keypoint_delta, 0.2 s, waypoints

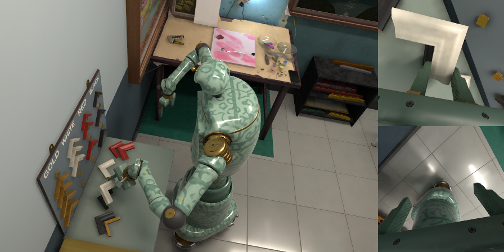R 27 1397 1377, 0 100 -1, 56 0 83, 110. L -202 1299 762, -62 78 6, -53 -47 71, 35. Base. Camera 1389, 9 74 67, 99 -12 0

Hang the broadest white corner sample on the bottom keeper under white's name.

R500500500 L497510502489486479448457528
